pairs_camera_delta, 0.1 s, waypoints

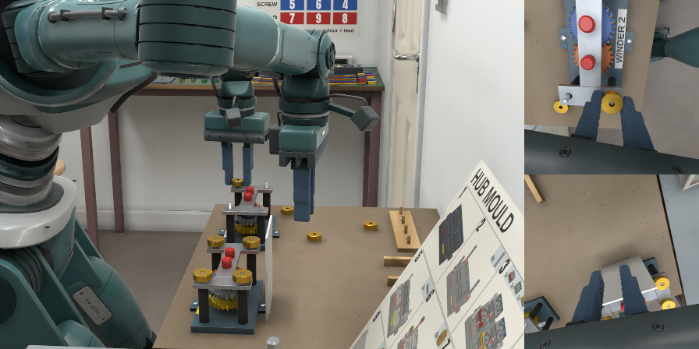R 57 46 1025, 1 96 28, -23 27 -93, 21. L -44 7 1388, 1 96 29, -97 -6 25, 23. Base. Camera 485, -1 -96 -28

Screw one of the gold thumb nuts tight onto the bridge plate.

R: position x=+0 y=+0 z=+0 | L: position x=+0 y=+0 z=+0 rotation rx=+0.2 ry=+29.6 rz=+8.7 grip=-23 | base forward=+0 left=+0 turn_left=+0.0
